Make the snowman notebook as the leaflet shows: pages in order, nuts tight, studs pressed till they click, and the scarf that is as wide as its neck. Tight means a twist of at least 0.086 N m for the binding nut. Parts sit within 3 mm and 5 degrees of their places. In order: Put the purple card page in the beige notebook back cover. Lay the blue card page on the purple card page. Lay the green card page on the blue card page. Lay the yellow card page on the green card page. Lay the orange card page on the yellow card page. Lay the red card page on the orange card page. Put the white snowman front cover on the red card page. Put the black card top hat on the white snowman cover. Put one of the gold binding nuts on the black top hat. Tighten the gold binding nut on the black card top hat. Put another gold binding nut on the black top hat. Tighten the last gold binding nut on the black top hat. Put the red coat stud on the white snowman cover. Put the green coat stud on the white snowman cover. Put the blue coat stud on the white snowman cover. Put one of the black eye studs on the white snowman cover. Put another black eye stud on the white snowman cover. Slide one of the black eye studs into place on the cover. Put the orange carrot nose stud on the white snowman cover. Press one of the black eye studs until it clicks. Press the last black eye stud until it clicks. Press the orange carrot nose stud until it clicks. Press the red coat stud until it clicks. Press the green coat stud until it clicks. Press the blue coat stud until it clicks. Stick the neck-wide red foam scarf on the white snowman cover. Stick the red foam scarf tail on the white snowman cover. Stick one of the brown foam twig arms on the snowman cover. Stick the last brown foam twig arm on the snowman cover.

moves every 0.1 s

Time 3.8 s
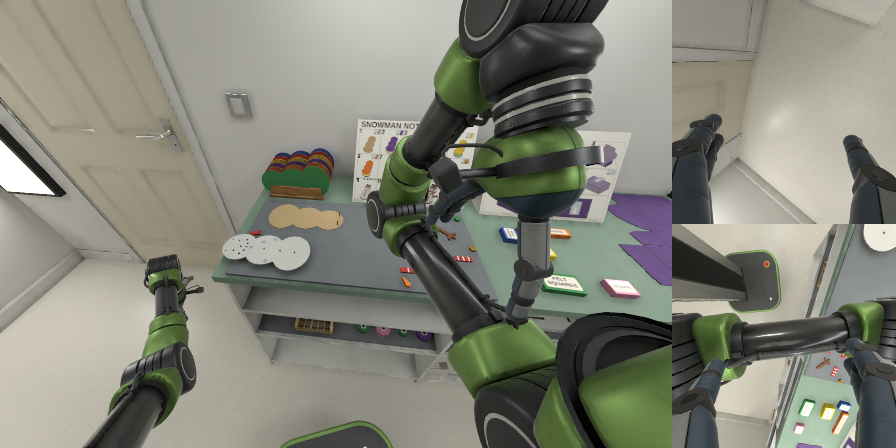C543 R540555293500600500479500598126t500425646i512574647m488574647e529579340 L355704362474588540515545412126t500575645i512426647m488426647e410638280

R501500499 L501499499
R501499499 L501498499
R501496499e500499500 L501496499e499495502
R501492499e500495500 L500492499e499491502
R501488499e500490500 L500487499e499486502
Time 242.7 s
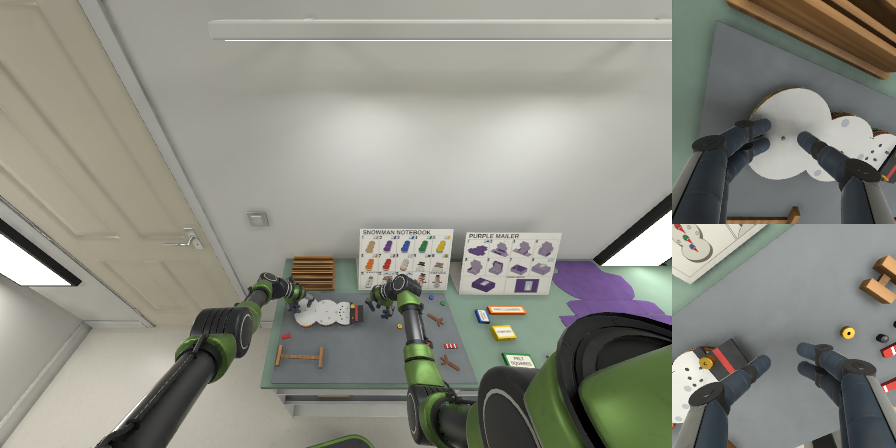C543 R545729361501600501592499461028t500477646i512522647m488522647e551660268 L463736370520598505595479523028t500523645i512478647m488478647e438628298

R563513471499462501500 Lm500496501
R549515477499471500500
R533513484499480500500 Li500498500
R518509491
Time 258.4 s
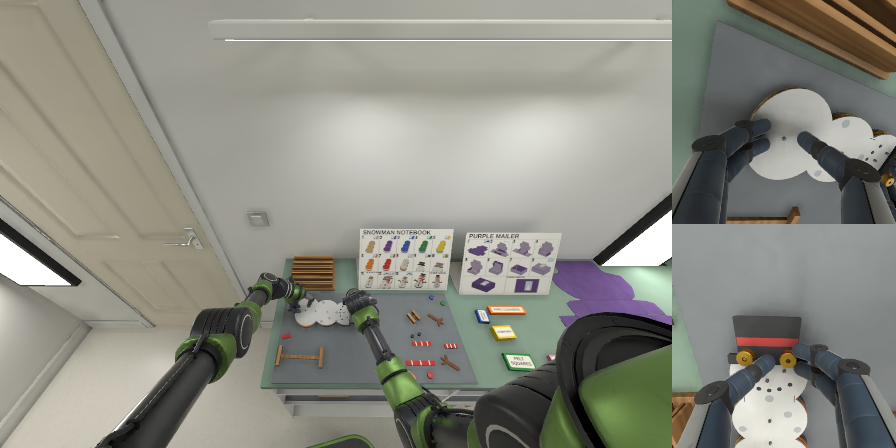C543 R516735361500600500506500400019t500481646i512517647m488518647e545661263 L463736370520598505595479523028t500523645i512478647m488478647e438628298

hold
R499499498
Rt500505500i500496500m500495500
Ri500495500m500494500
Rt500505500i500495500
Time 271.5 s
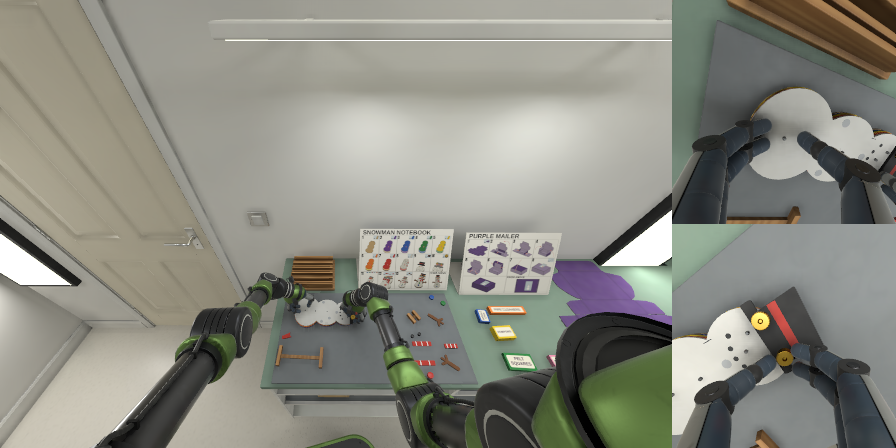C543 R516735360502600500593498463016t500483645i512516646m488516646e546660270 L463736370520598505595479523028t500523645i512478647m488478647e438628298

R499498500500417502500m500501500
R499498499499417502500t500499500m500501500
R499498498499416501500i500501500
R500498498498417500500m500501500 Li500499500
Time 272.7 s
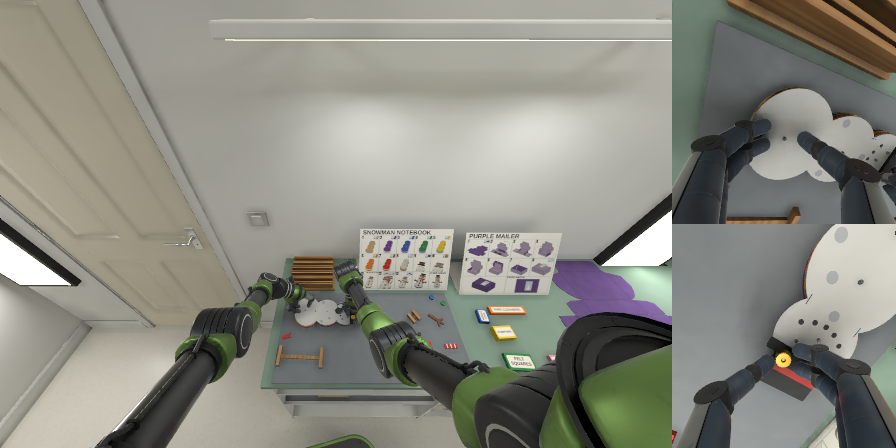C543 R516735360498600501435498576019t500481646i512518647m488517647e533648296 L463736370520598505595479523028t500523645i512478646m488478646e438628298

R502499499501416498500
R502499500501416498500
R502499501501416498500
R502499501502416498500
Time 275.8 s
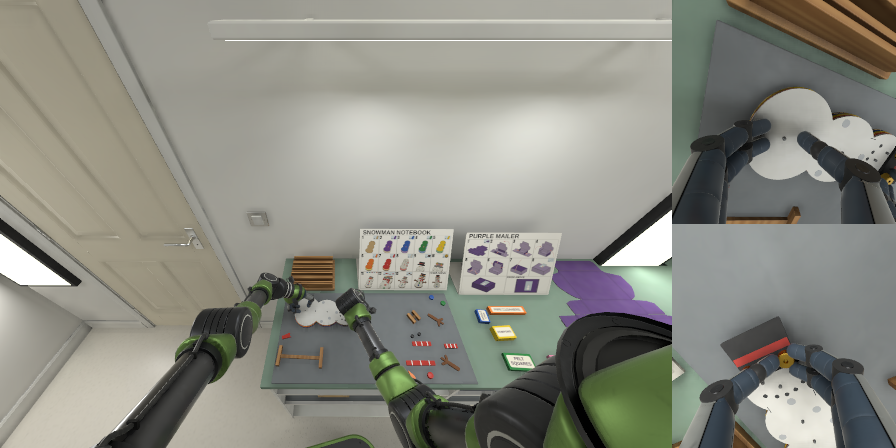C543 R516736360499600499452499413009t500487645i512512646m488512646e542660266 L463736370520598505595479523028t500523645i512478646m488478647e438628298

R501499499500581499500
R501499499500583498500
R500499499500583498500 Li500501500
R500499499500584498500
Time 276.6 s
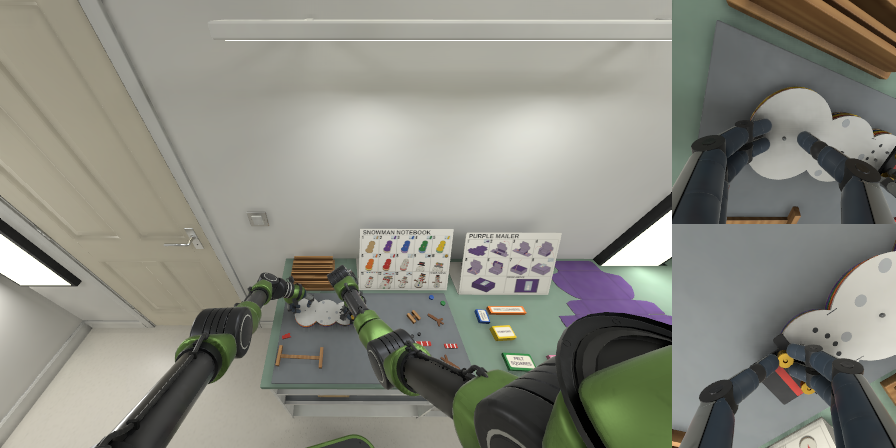C543 R516736360500600502424498565008t500486645i512512646m488512646e532650293 L463736370520598505595479523028t500523645i512478646m488478647e438628298

R499499498498583500500
R498499498499584501500
R498499499499584501500
R498499499499584501500
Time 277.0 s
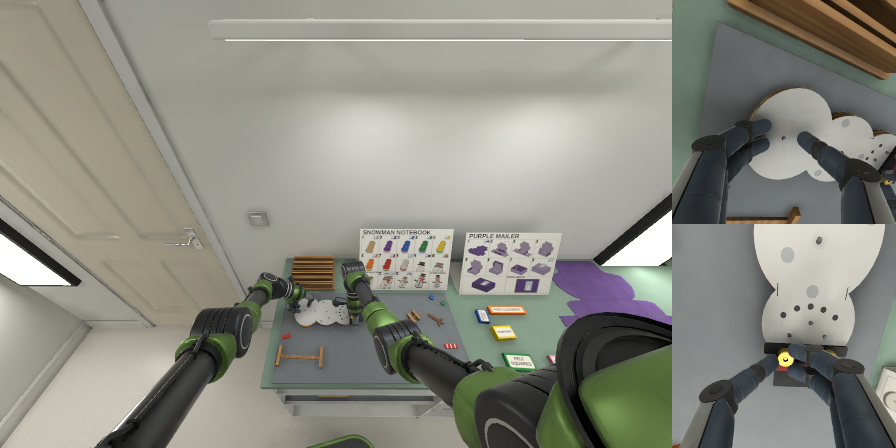C543 R516736359501600502502498600009t500486645i512514647m488509645e536647298 L463736370520598505595479523028t500523645i512479646m488477647e438628298

R497499499499584502500m500498500
R496499500499584502500m500498500 Lm500498501
R495499500500585503500 Lm500499501
R496499500500585502500 Lm500499501
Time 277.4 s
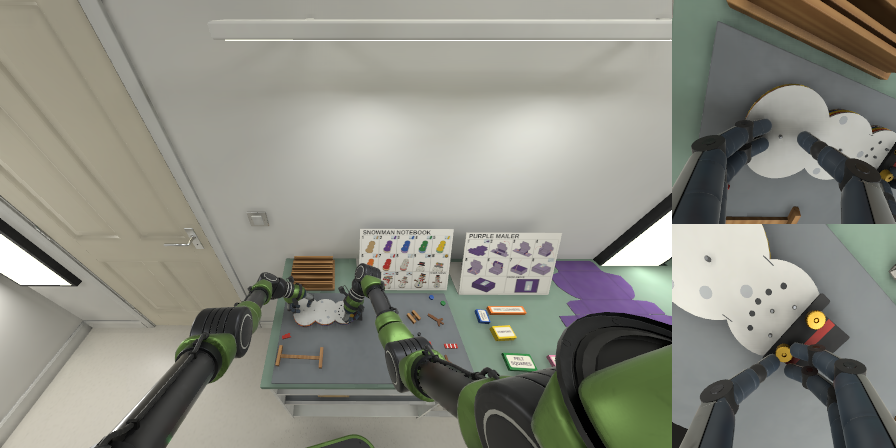C543 R516736360502600501579498561007t500487645i512515647m488506644e542652291 L463736370520598505595479523028t500523645i512479646m488477647e438628298

R498499500500584502500 Lm500499501
R499499500501584502500 Lm500499501
R500499500501584502500i500489497
R500499500501582502500
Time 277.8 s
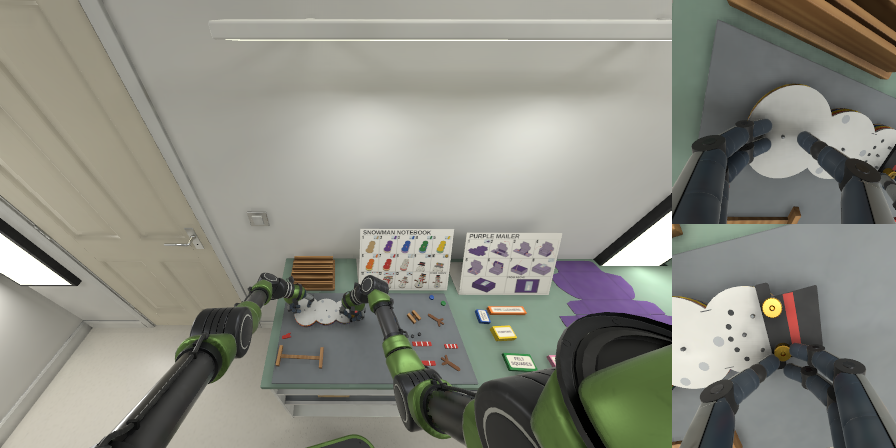C543 R516736360502600499597498476006t500487645i512514647m488506644e546658275 L463736370520598505595479523027t500523645i512479646m488479646e438628298

R500499500502576501500 Li500499500
R501499500502570501500t500508497i500492497
R500499500503553501500t500504499i500497499 Li500498501m500494502
R500499501503533501500t500501500i500501500 Li500497501
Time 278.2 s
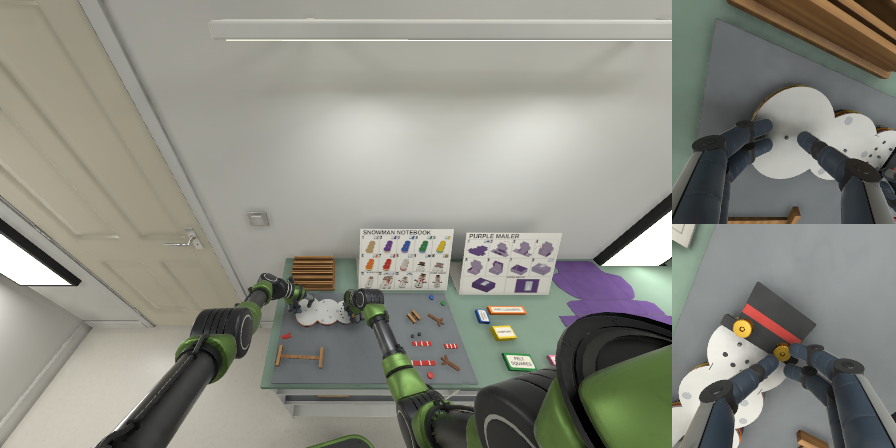C543 R515736360500600499559499419008t500485646i512514647m488506644e546661265 L463736370520598505595479523026t500523645i512479646m488481646e438628298

Rt500499500i500502500m500502500 Lm500493501
Rt500497499i500503499m500504500 Li500497501m500493501
Rt500496499i500503499m500505500 Lm500492501
Ri500503500 Li500497501m500493502
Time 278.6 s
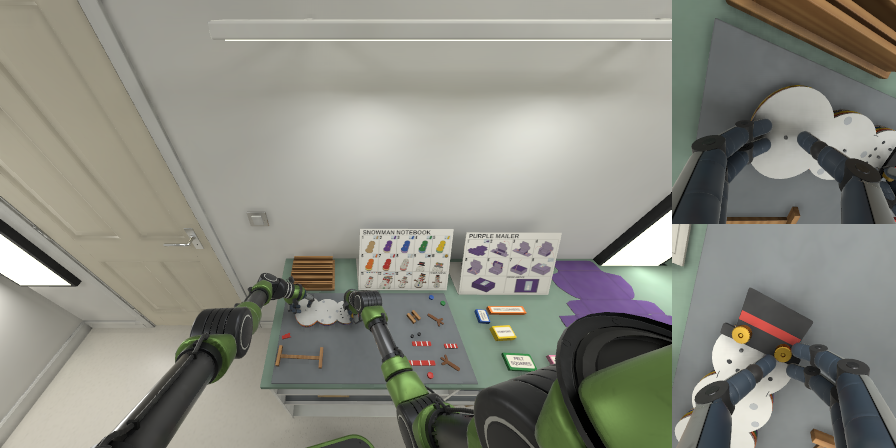C543 R515736361499600501552501414014t500482645i512517647m488510644e546661263 L463736370520598505595479523027t500523645i512479646m488479646e438628298

Rt500499500i500501500m500505501
R500499499500499500500m500505501
R500499498500486500500m500505502 Li500497501
R500497498499468499500m500504501 Lm500493502
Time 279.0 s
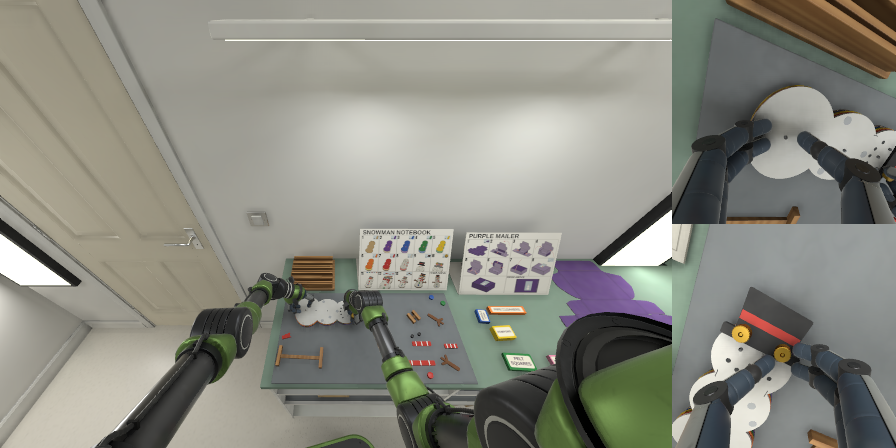C543 R515735360500600500557500418018t500482645i512518647m488515646e546661263 L463736370520598505595479523027t500523645i512479646m488479646e438628298

R500496498500450499500m500503501
R499496499500435500500 Li500496501
R498497499500426501500
R498497500500420502500
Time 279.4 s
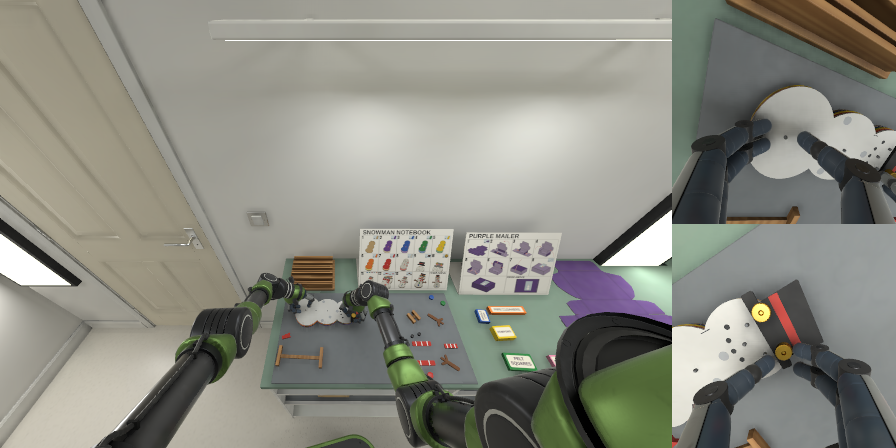C543 R516735360502600500596498471019t500482645i512518647m488517646e546660270 L463736370520598505595479523028t500523645i512478646m488478646e438628298

R498498499500417502500
R499498499499416502500i500499500
R499498498499416501500 Lm500493502
R499498498498417501500i500497499 Li500496501
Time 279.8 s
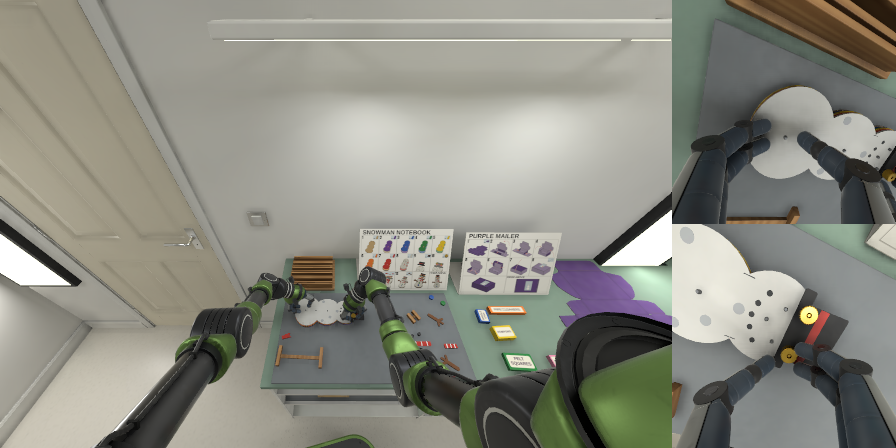C543 R516735360501600502583498556020t500482645i512520647m488517646e544655285 L463736370520598505595479523028t500523645i512478646m488478646e438628298

R499498497498417500500i500496499
R500498497498417500500i500496499 Li500497502
R500498497498416499500i500496499
R500498498499416499500
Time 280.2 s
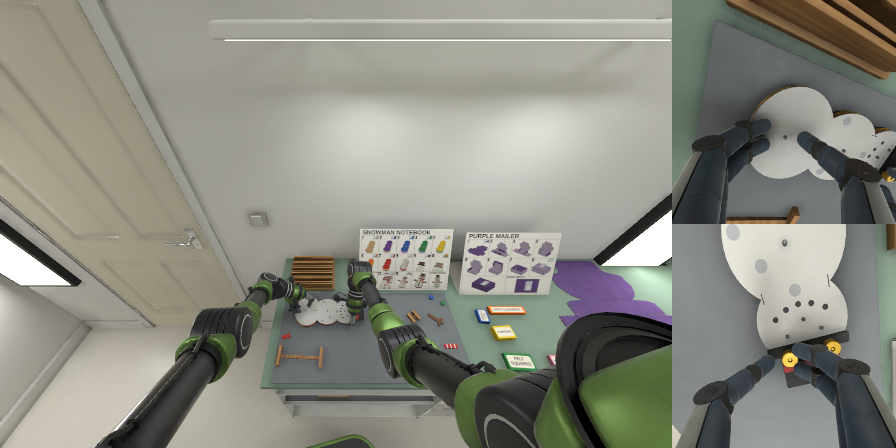C543 R516735360499600502509498600018t500482645i512517646m488518646e538648297 L463736370520598505595479523028t500523645i512478647m488478647e438628298

R500498498499416498500 Lm500493502
R500498498499417498500i500501500
R501499498499417498500
R502499499500416498500 Li500496501
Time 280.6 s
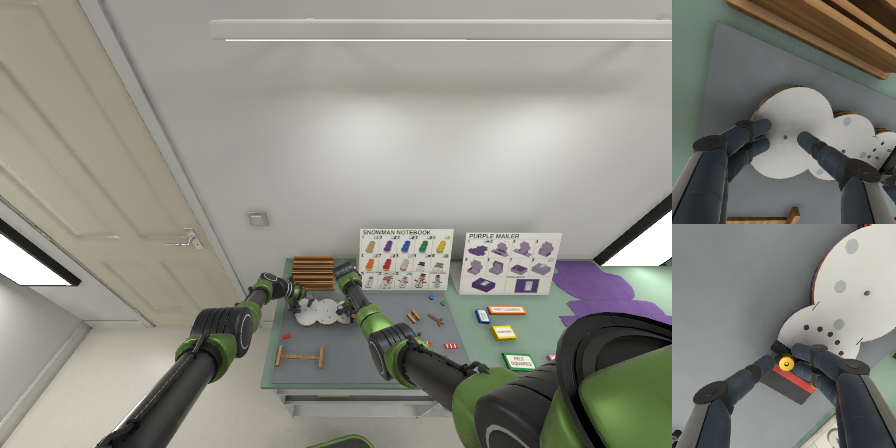C543 R516735360498600501428498570019t500482645i512517646m488518646e533648296 L463736370520598505595479523028t500523645i512478647m488478647e438628298

R502499500500416498500
R502499501501416498500
R502498501502416498500
R501499501502416498500 Lm500494502
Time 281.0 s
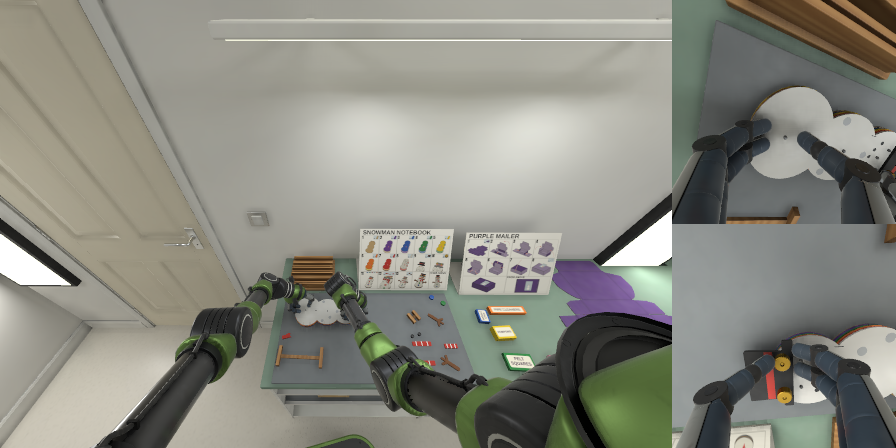C543 R516735360498600499401497488019t500481645i512517646m488517646e534654284 L463736370520598505595479523028t500523645i512478647m488478647e438628298

R501498501502416498500
R500498501502416499500
R500499501502417499500
R499500501503422500500t500501500
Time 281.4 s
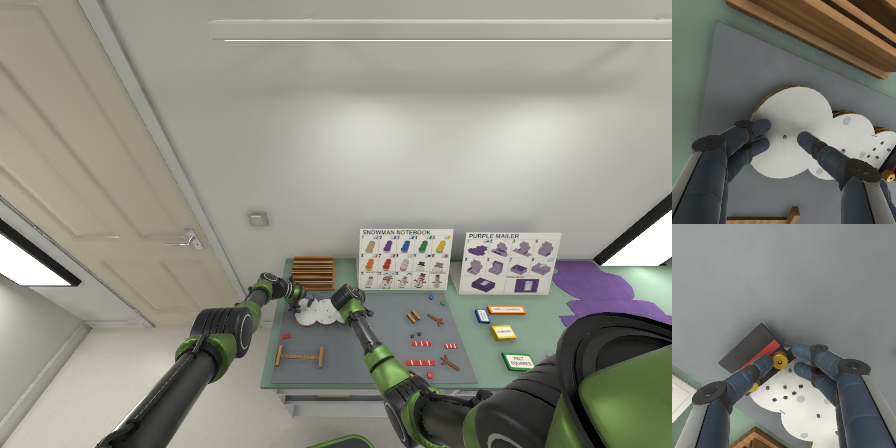C543 R516735360500600497447497415021t500480646i512517646m488517646e540659270 L463736370520598505595479523028t500523645i512478647m488477647e438628298

R499502500503428500500t500502500
R499502501503443501500
R499502501503464501500 Li500497500
Rt500503499 Lm500495501
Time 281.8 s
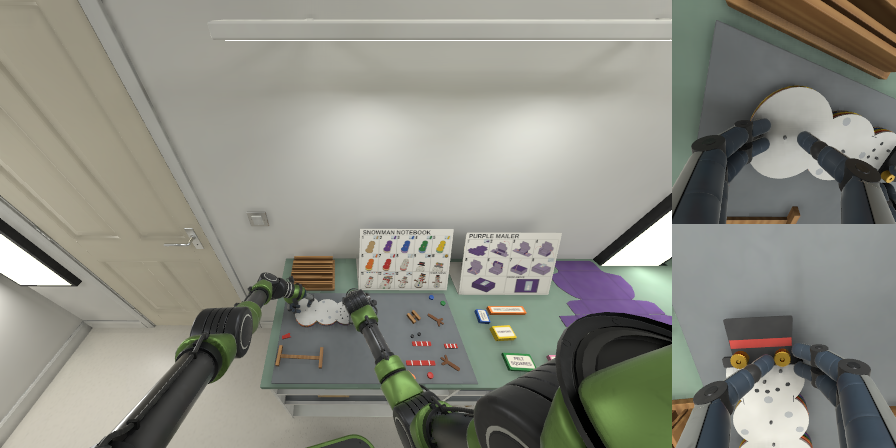C543 R516735361500600499502499400019t500481646i512517646m488517646e544661263 L463736370520598505595479523029t500523645i512477647m488477647e438628298

hold
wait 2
Rt500501500 Li500498501
R500499500
R501499501 Lm500495502
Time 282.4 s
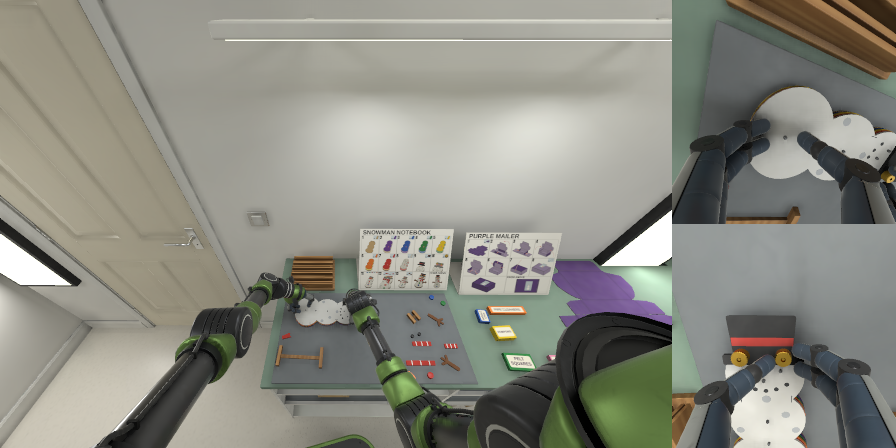C543 R516736361500600500505500400018t500482645i512517646m488517646e545661263 L463736370520598505595479523029t500523645i512477646m488478647e438628298

R501499502t500499500i500496500m500496500
Rt500499500 Li500499501
Ri500496500m500496500
Ri500496500m500495500
